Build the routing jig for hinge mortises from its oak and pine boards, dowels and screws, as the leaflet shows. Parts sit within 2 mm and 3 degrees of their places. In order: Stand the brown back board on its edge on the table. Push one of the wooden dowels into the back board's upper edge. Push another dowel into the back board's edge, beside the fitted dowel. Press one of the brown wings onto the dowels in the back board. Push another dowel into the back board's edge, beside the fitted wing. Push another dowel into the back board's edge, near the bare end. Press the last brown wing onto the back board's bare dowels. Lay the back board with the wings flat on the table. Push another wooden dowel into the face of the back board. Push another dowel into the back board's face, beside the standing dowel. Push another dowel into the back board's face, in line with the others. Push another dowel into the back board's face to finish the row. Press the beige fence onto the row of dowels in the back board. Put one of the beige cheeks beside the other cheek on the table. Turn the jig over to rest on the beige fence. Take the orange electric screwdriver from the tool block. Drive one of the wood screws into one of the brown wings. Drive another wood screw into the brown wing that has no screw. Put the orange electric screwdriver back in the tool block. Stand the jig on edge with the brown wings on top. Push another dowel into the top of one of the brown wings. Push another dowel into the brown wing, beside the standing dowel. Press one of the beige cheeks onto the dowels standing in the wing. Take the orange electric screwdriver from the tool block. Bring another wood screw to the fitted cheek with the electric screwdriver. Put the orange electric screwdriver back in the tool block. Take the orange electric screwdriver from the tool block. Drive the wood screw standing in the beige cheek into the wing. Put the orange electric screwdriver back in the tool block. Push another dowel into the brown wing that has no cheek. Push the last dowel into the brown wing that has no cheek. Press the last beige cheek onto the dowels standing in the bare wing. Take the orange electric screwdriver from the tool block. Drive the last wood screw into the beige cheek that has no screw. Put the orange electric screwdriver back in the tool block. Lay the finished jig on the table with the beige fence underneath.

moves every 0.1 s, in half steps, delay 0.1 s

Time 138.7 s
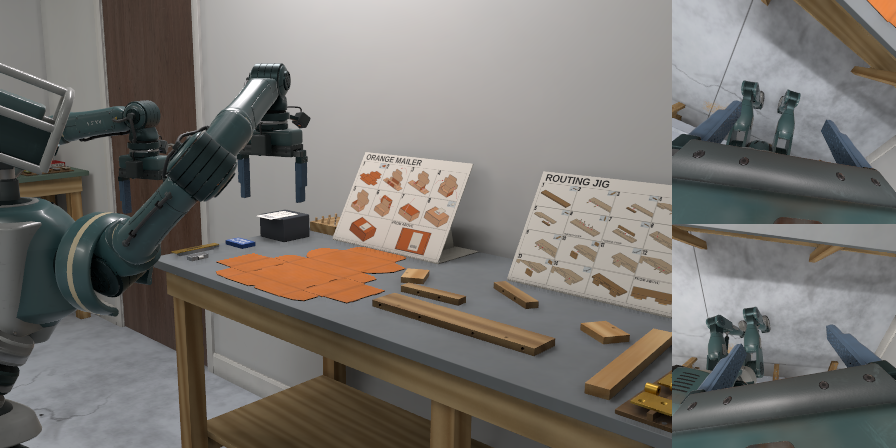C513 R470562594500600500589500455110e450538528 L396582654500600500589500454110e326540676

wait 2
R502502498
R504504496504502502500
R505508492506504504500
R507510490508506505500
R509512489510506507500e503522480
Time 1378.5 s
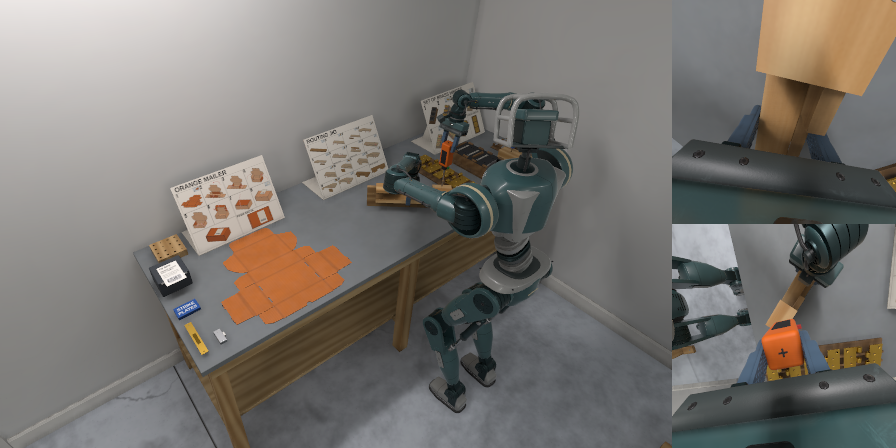C539 R614742665486598488434499575042e696700678 L578809664501600501508499600058e551734596

R498534502
R496536502
hold
R496536502
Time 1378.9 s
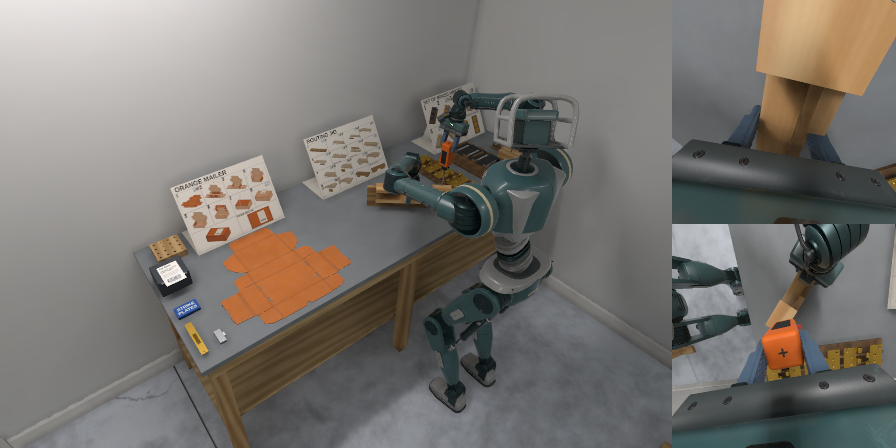C539 R614743665485598489434499575042e696700678 L578809664501600501508499600058e551734596

hold
R498536504
hold
R498536502
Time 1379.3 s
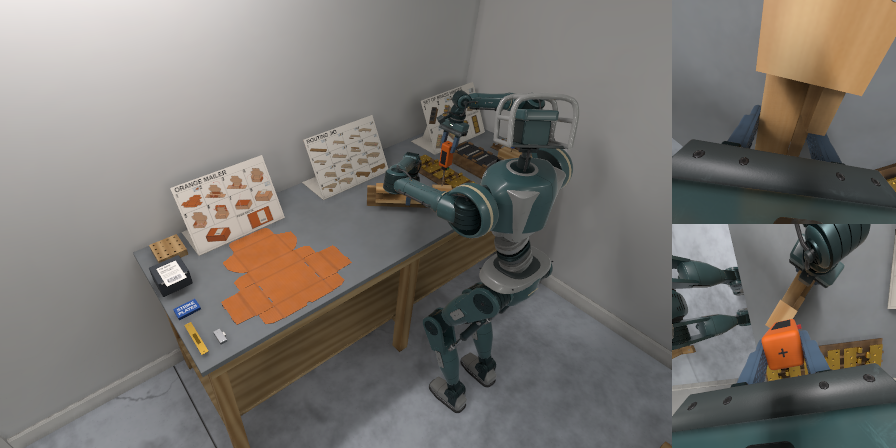C539 R614743665485598488434499575042e696700678 L578809664501600501508499600058e551734596

R496536502
R496538502
R496538504496504500500
hold
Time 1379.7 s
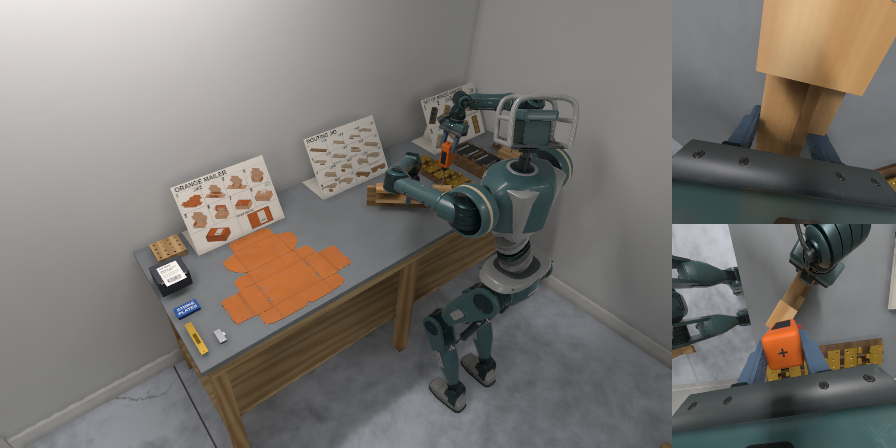C539 R614743665485598488434499575042e696700679 L578809664501600501508499600058e551734596

R498536502
hold
hold
hold
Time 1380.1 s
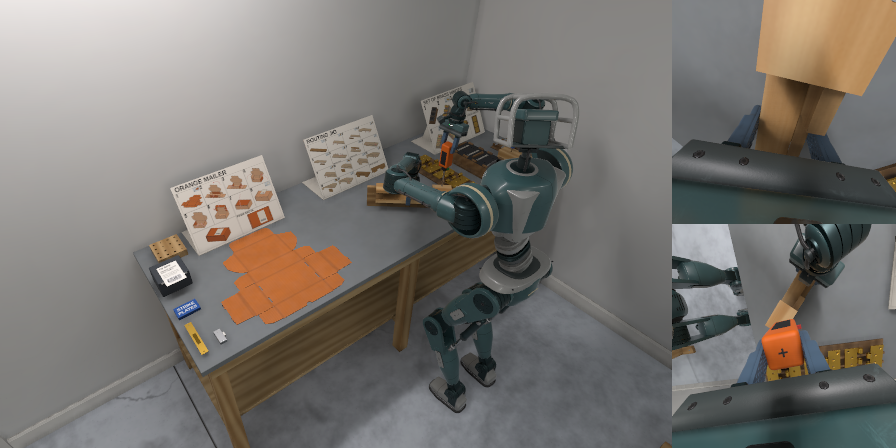C539 R614744665485598488434499575042e696700679 L578809664501600501508498600058e551734596

hold
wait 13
R498526502
R498516502
R498502502
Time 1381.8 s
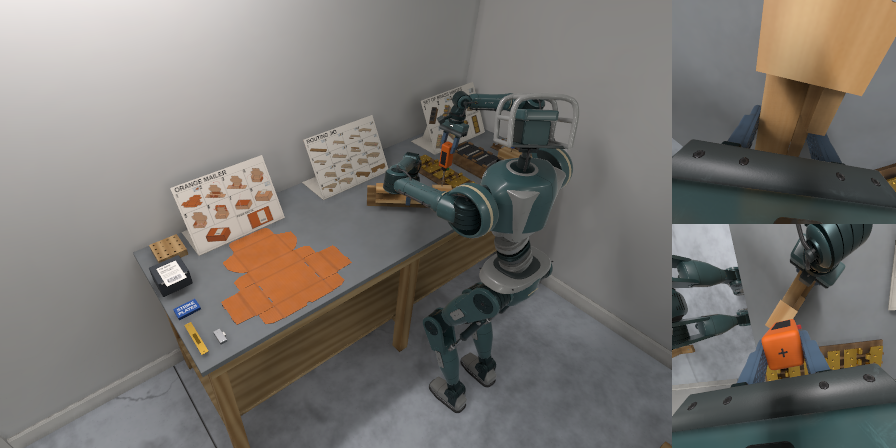C539 R614744665485598488434499575042e696701679 L578809664501600501508499600058e551734596

R496488502
R494474506
R492464508
R494474508
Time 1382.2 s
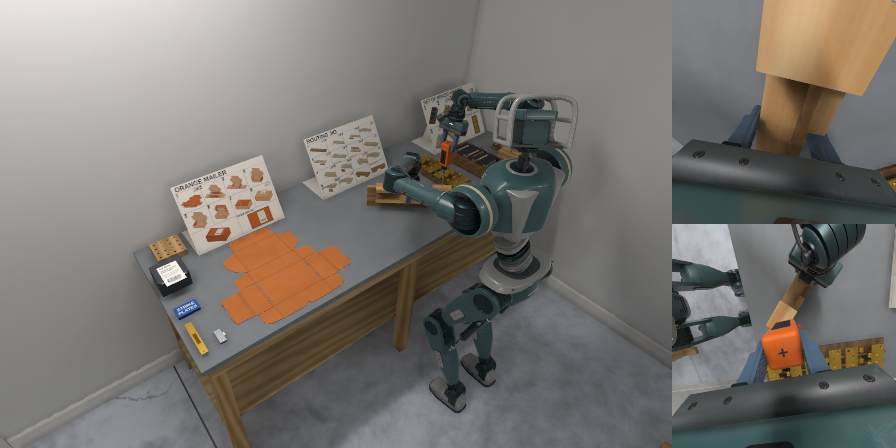C539 R614741665485598487435501576042e695700678 L578809664501600501508499600058e551734596

R498490504
hold
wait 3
R500502500
hold
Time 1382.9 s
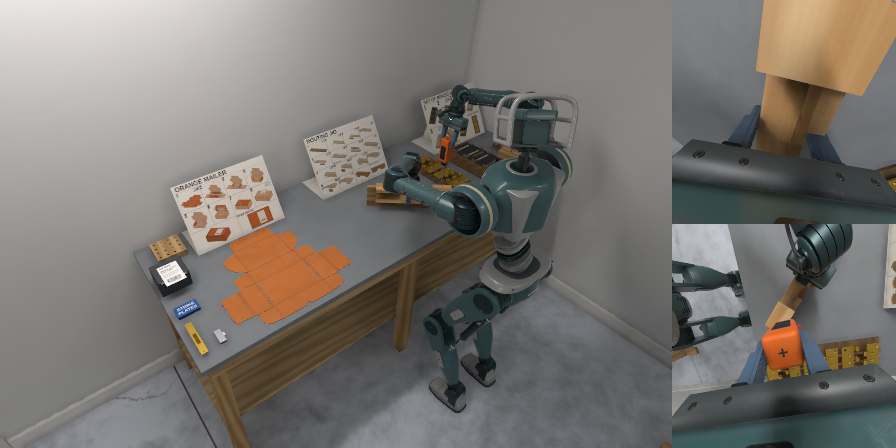C539 R613738667485598487435500576042e695698678 L578809664501600501508499600058e551734596

hold
hold
hold
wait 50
R504472504500506500500
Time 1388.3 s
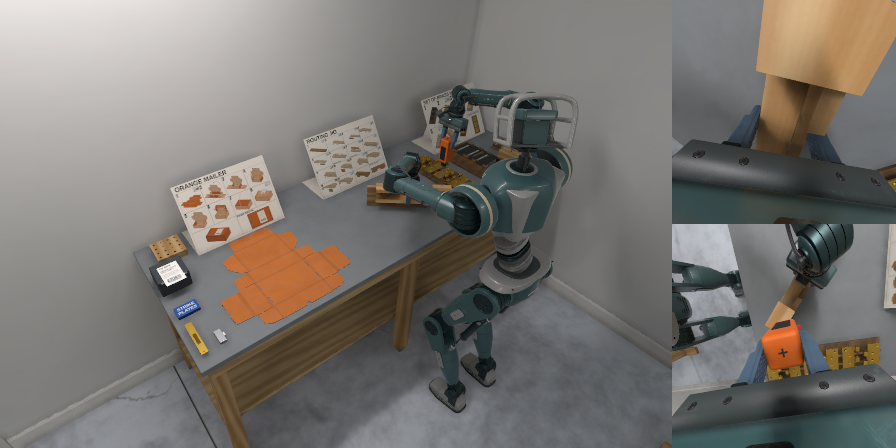C539 R613738666485598487435500576042e695699678 L578809664501600501508499600058e551734596

R515448511500514498500
R542448528502522498500
R571470546502528496500
R589490557500530496500e580506493
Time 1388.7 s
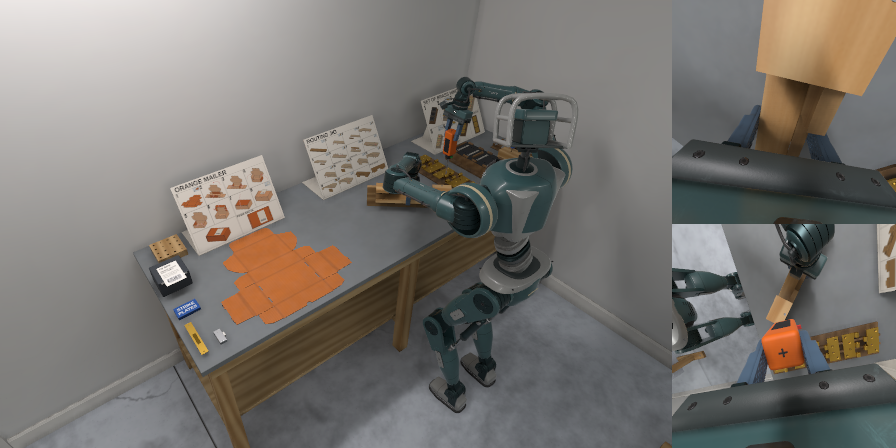C539 R619730670485598490445500583042e698696677 L578809664501600501508499600058e551734596

R594502563500532496500e586514491
R594508561502532498500e584522489
R596510561502530496500e577528488
R596508561502530496500e571528484
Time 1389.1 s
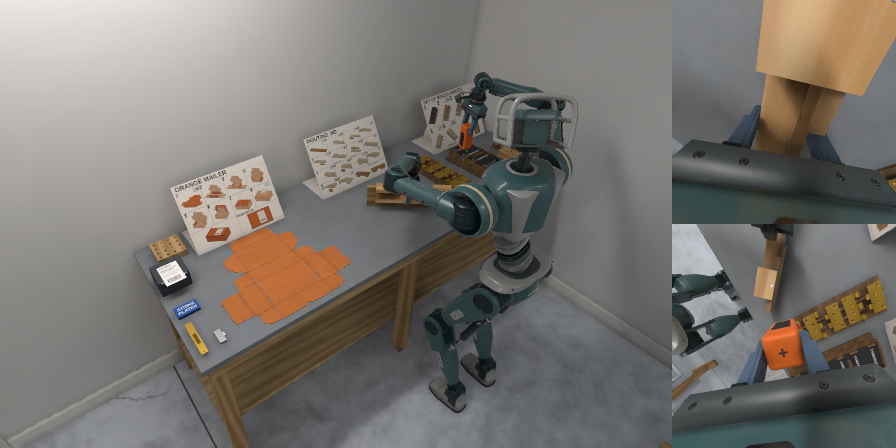C539 R639731683485599494465501594042e715699675 L578809664501600501508499600058e551734596

R596508563500532496500e567528482
R596508563502532498500e563528480
R594508561502532498500e557528479
R596510561502532498500e555530477
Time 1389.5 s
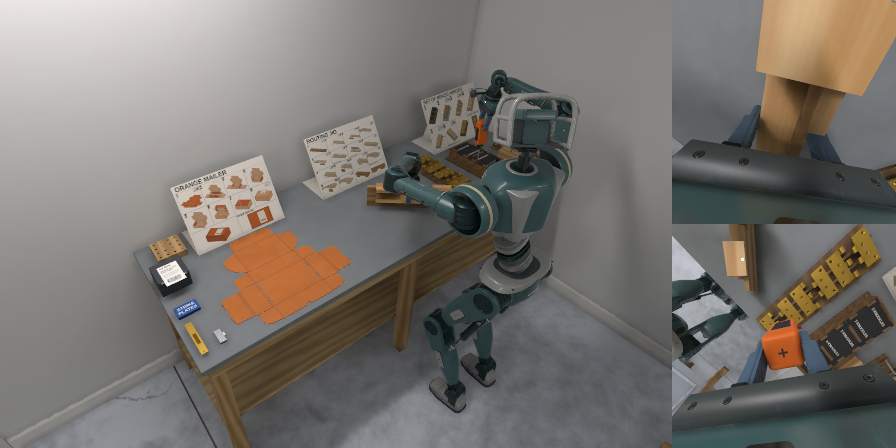C539 R659733696486599498488500599042e730705672 L578809664501600501508499600058e551734596

R594508561500532500500
R594508561500532500500
R594508561502532500500
R594508561502530498500
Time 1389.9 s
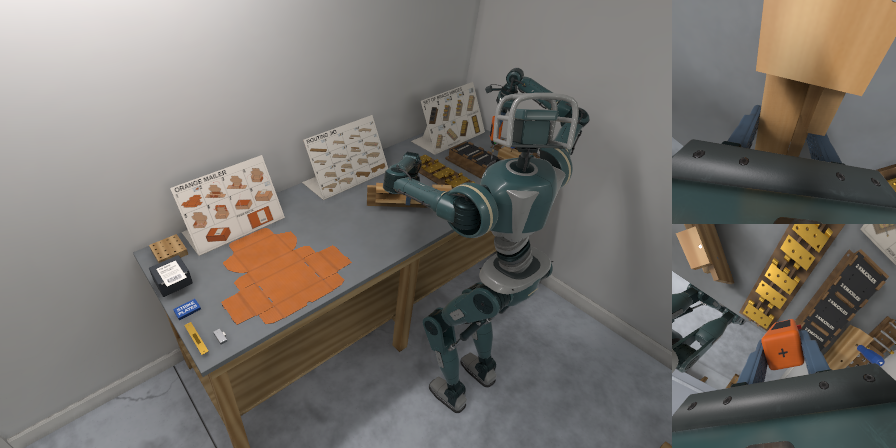C539 R679735709486599501511500599042e740711667 L578809664501600501508499600058e551734596

R594508561502530500500
R594508561502532500500
R594508561502532500500
R594508563502532502500
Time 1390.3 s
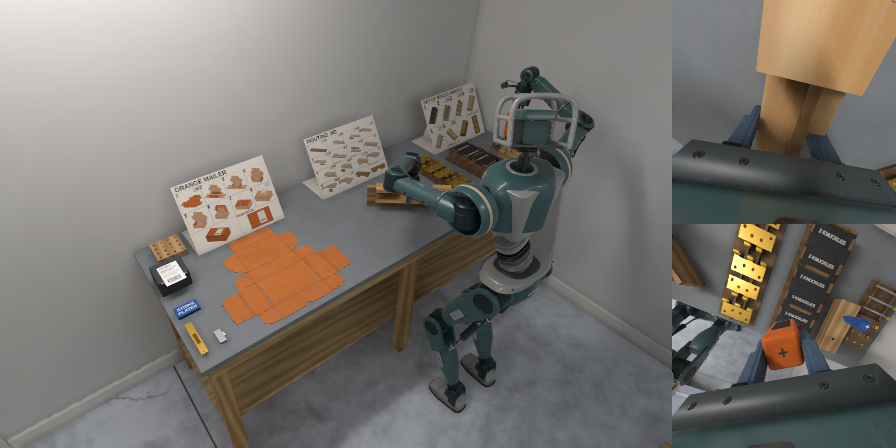C539 R699737722487599506534499594042e745716664 L578809664501600501508499600058e551734596

R592508561502532502500
R594508563502532502500e496492500
R594506563504530502500
R592506561504530502500
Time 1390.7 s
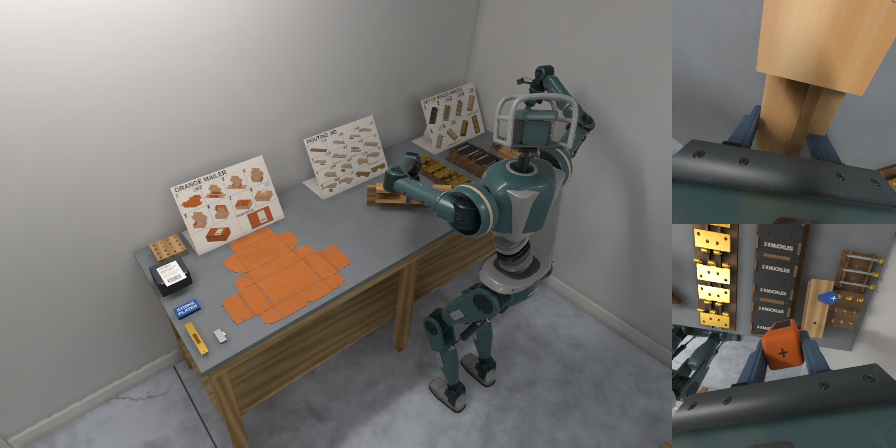C539 R719740735487599509555499584042e746716664 L578809664501600501508499600058e551734596

R589510559502530502500
R577526554502530502500
R559542543502526500500
R532550526502520500500
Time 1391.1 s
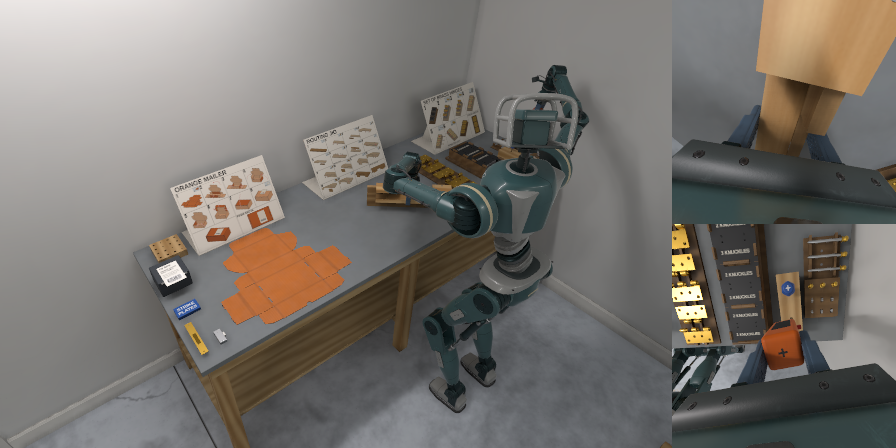C539 R737744747487598513571500570042e740713668 L578809664501600501508499600058e551734596

R511546511502512500500
R498526504
R498508502
hold
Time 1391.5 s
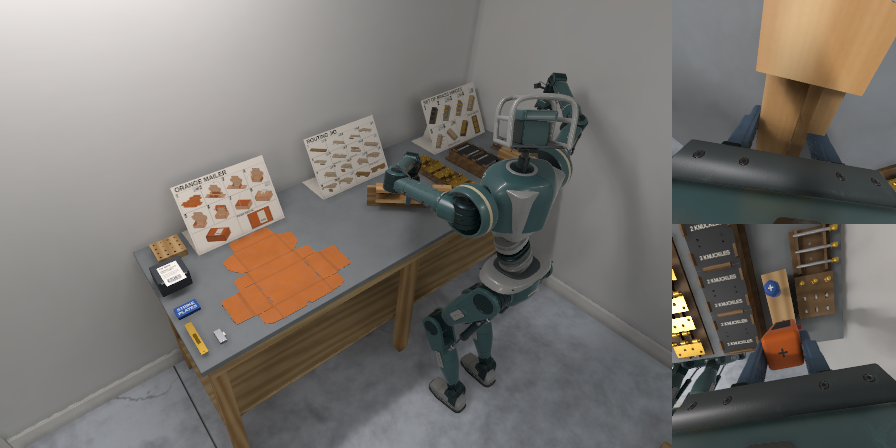C539 R740752749488598515577499564042e741716668 L578809664501600501508499600058e551734596

R498498500
hold
hold
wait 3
R498496502
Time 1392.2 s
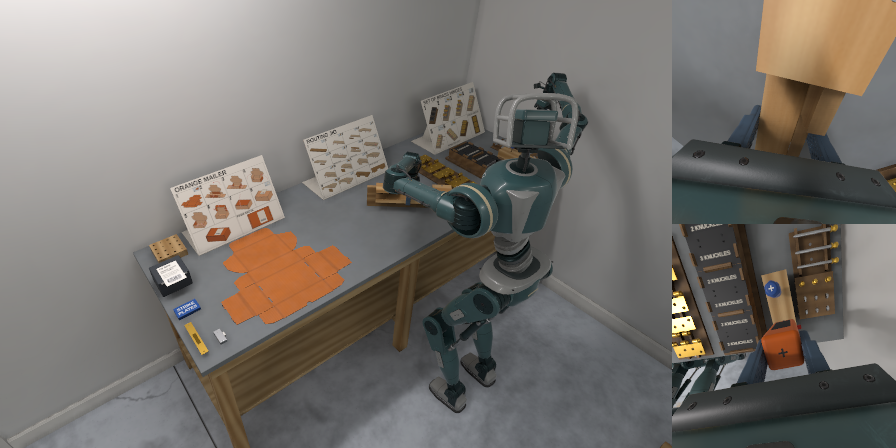C539 R740752749488598515576499564042e741716668 L578809664501600501508499600058e551734596

hold
hold
hold
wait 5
R494506494
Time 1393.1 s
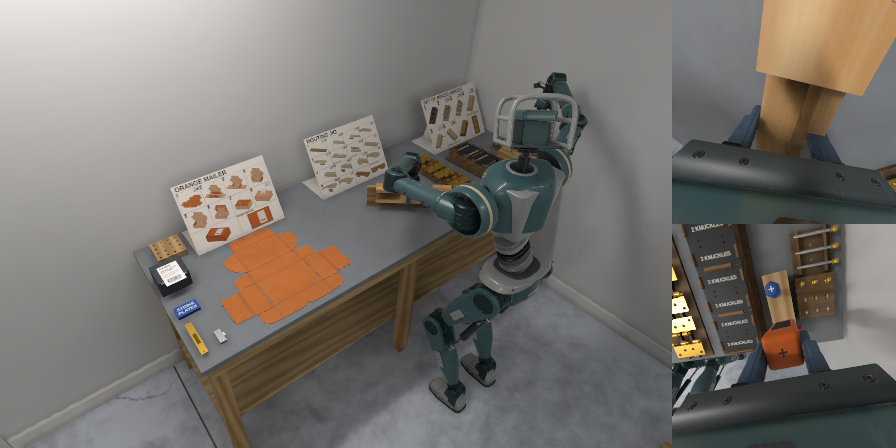C539 R740752749488598515576499564042e740716668 L578809664501600501508499600058e551734596

R487516489
R489516491
R494512498
R496510502
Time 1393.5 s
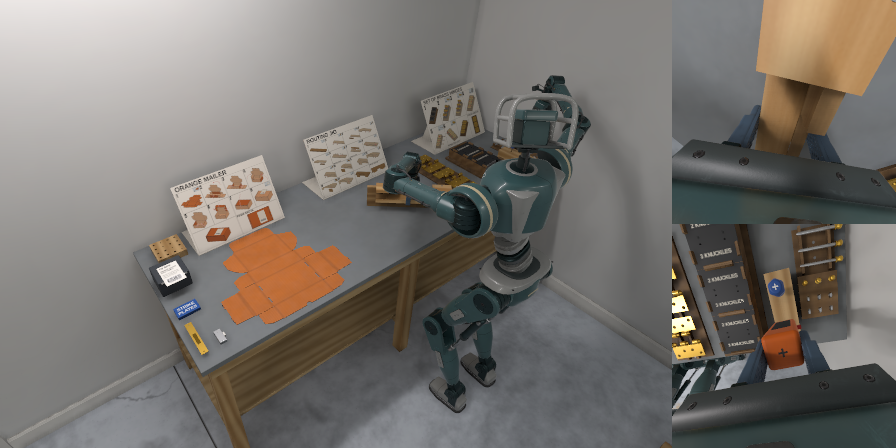C539 R738755748488598515576499564042e743718666 L578809664501600501508499600058e551734596

R498508504
R498510502
R498514500
hold
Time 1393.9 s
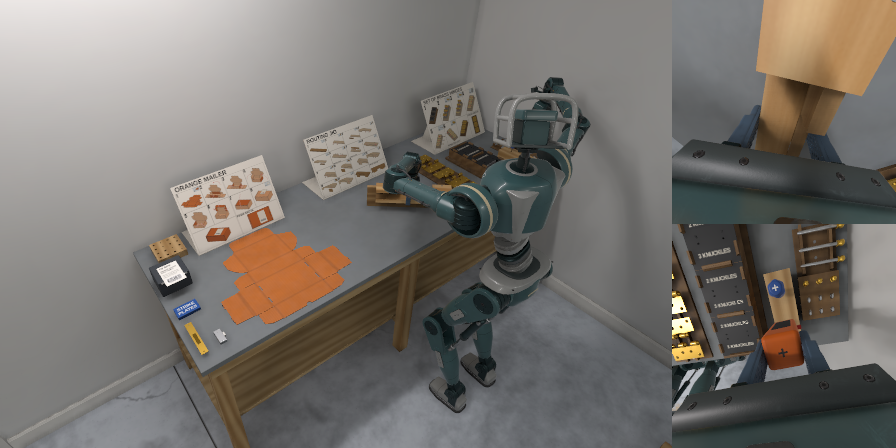C539 R738758748488598515576499564042e743719666 L578809664501600501508499600058e551734596

R500502500
hold
hold
R498516500
R498534500
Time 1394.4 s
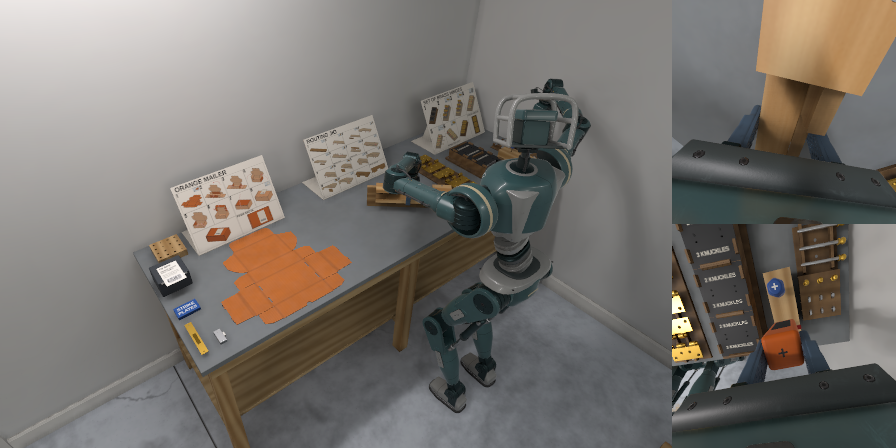C539 R738759748488598515576499564042e744720666 L578809664501600501508499600058e551734596

R500546502
R500548502
R500542500502500502500
R498534500502500502524
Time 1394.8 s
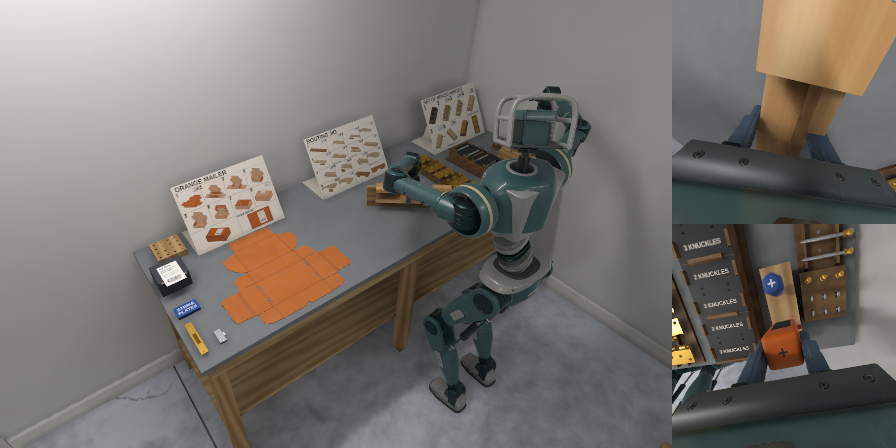C539 R738768748488598515577499564042e745722665 L578809664501600501508499600058e551734596

R498518500
R500508500
hold
hold
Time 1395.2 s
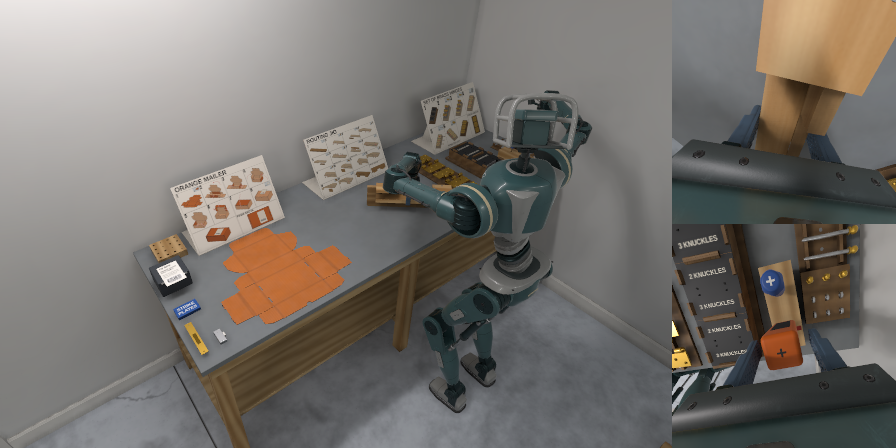C539 R738772748487598516576499564066e746724665 L578809664501600501508499600058e551734596

hold
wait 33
R500472502 L502490498500502500500
R500444502 L502470500504502498500
R496432500498494498500 L500450504516506493500
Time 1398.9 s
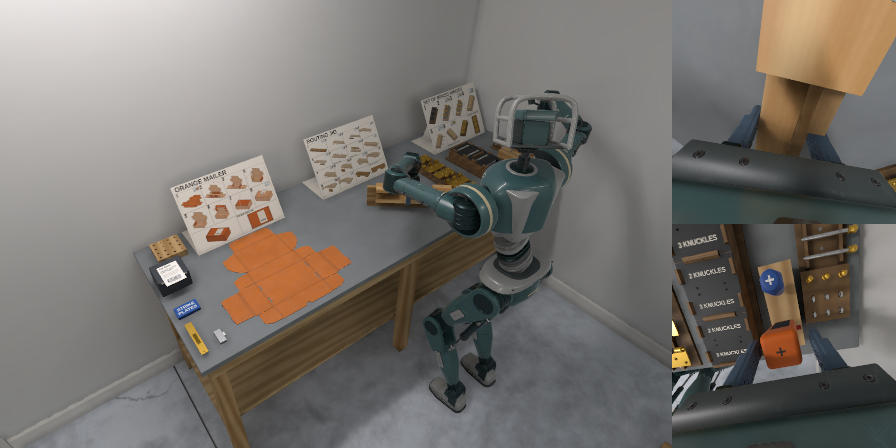C539 R738770748488598516577499564066e746723665 L578809664501600501508499600058e551734596

R496436494498486498532e484472509 L498438504527510488500
R479442489496472498500 L494430504537512488500
R461450480496460498500 L492420504545514485500
R430470470494446496500 L488414503551516485500
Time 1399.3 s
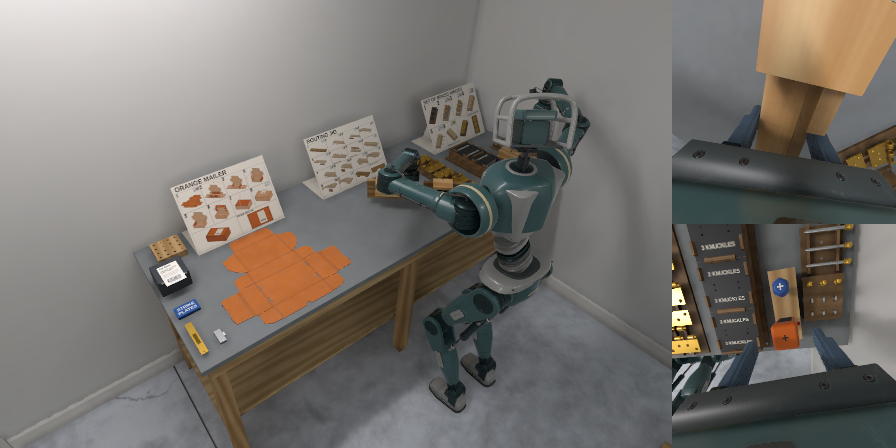C539 R736757747487598513569500572079e743718667 L577798665507598518514481597058e543730588

R410488459494436498500 L482414499551516487500
R397498456492432500500 L480416497549514489500e455494414
R395502454492430502500 L482422497548512491500e463496420
R393504454494430504500 L486434497540510492500
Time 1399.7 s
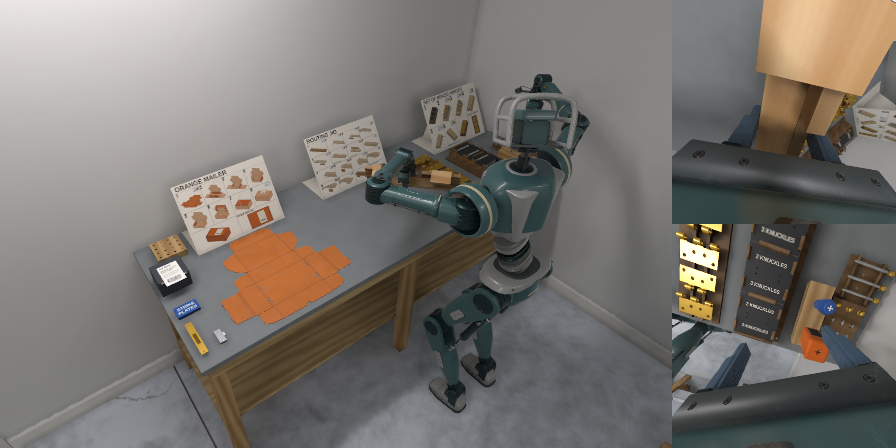C539 R719753740485599503532503595098e742717667 L574781665519584550522447582058e532728570

R393504454494430506500 L488450497528508494500
R393502454493432510500 L494472498516504497500
R395502454493432512500
R395502454495432512500e469488516
